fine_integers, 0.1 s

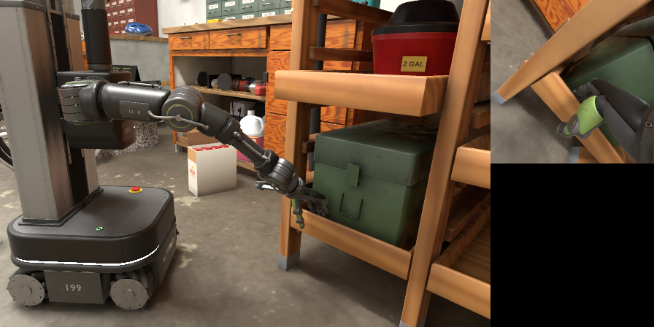R 670 -38 58, 23 -6 -97, 68 72 12, 62, tips 16 12 113, 25 89 113, 6 89 114, -11 90 111, -28 88 95. Camera 493 -953 511, -3 95 -30, 100 3 2
66962,-3810,5807,10941,26928,461,6158,1641,1158,11349,2505,8943,11267,647,8931,11442,-1138,8969,11127,-2849,8831,9540

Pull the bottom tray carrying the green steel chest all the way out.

66896,-3825,4118,10931,26911,472,6180,1666,1150,11337,2499,8910,11291,650,8897,11438,-1138,8955,11128,-2845,8816,9514
